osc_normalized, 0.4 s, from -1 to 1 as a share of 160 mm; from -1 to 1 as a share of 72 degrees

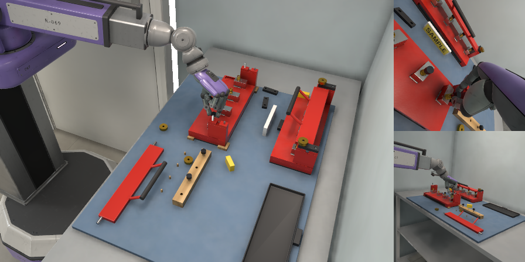R 697 128 103, 2 -29 -96, 100 5 0, 0, tips 15 38 121, 16 63 122, 7 33 70, -8 29 64, -17 31 56. Base. Camera 1029 -627 820, -33 64 -69, 89 46 0

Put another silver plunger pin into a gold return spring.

[-0.008, 0.003, -0.068, -0.004, 0.006, 0.000, 1.00, 0.000, 0.000, 0.000, 0.000, 0.000, 0.000, 0.000, 0.000, 0.000, 0.000, 0.000, 0.000, 0.000, 0.000, 0.000, 0.000, 0.000, 0.000]
